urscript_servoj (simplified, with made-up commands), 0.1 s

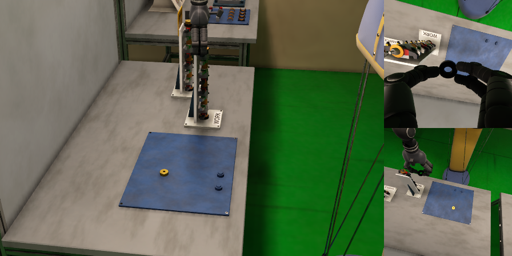R joints 105 55 -118 116 -72 0 57, 662 -359 358, 0 0 -100, -3 100 0, 31, tips 0 -28 159, 15 26 161, -15 25 161. Torso joints 902. Base. Camera 666 1321 1022, 1 -86 -51, -100 -1 0
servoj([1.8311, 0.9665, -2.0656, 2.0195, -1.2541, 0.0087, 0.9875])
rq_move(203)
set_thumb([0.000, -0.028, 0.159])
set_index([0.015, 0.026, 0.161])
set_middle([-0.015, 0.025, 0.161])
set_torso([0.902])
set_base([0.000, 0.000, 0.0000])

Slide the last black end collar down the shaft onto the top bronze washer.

servoj([1.8878, 1.0428, -2.0954, 2.0148, -1.2848, 0.0336, 0.9057])
rq_move(228)
set_thumb([0.000, -0.015, 0.153])
set_index([0.015, 0.014, 0.156])
set_middle([-0.015, 0.014, 0.156])
set_torso([0.900])
set_base([0.000, 0.000, 0.0002])
